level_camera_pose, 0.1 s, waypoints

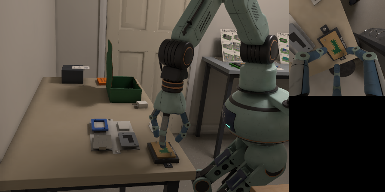R 95 377 753, 0 100 0, 68 0 -73, 58, tips 0 -37 147, 32 18 147, -32 18 147. Camera 439, 3 32 95, 100 -8 0
R524594438500600500568500427058t500500500i500500500m500500500

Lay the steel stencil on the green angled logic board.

R509594443500600500493500400071t500495500i506504500m495504500
